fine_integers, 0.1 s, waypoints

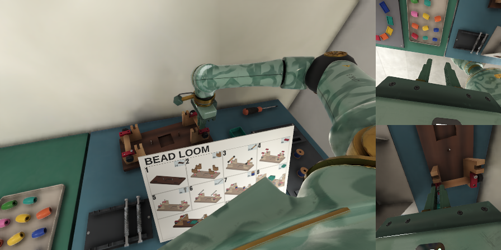R 430 -291 117, -1 0 -100, 98 -18 -1, 8. L 342 311 310, -7 0 -100, -35 -94 2, 32. Base. Head -31 50. Camera 106 -39 609, 55 -32 -77, -51 -86 0
43006,-29059,11666,-24078,-20081,23,792,34234,31146,30996,30815,-5572,-1093,3155,0,0,0,-5355,8808

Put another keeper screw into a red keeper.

42867,-29046,10423,-24131,-19982,7,0,34257,31163,30994,30815,-5571,-1095,3155,53,7,-2,-5525,8645
